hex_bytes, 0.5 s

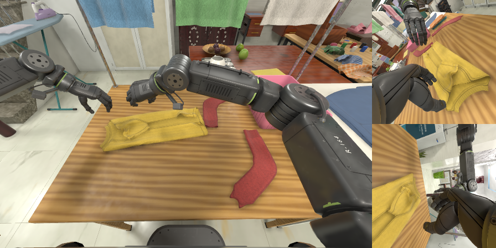R -154 311 381, -27 80 53, -94 -10 -32, 36, tips 13 15 104, 18 63 105, 4 64 105, -11 64 102, -23 66 92. L -334 357 391, 0 100 0, -98 0 -21, 46, tips 13 -10 105, 17 -68 106, 4 -68 105, -10 -69 102, -23 -71 91. Base. Head 0 48. Camera 1249, 0 75 67, 100 0 0

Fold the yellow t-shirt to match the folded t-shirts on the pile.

AE585C71B946D1F8B68BE8008008008008008008008008008008008008008008008008008008008008006EA800800800800800800800800800800800800800800800800800800800800
